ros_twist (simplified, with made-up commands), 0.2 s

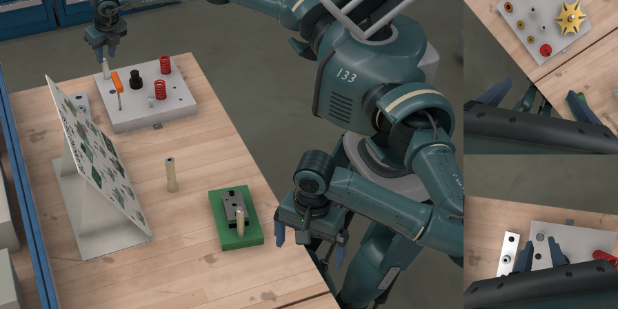R 526 -605 125, 9 -26 -96, -94 -35 1, 30. L 338 360 244, -1 -2 -100, 66 -75 1, 110. Base. Camera 769 1204 1343, -24 -70 -67, -94 34 -3

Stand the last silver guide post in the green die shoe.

right_twist: {linear: {x: 0.006, y: -0.028, z: -0.092}, angular: {x: 0.00, y: 0.00, z: 0.00}}
right_gripper: {position: 0.030}
left_twist: {linear: {x: 0.000, y: 0.000, z: 0.000}, angular: {x: 0.00, y: 0.00, z: 0.00}}
left_gripper: {position: 0.110}
cmd_vel: {linear: {x: 0.000, y: 0.000}, angular: {z: 0.00}}
